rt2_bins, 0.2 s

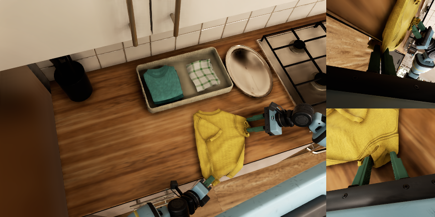R 594 -210 935, 29 65 -70, 91 -41 -1, 38. L 431 35 922, 38 -79 -49, 22 -44 87, 5. Base. Camera 330 266 1944, 40 -13 -91, -29 -96 1

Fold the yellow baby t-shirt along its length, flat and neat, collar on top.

0 126 124 135 122 130 126 166 128 128 128 128 128 128 250 128 128 128
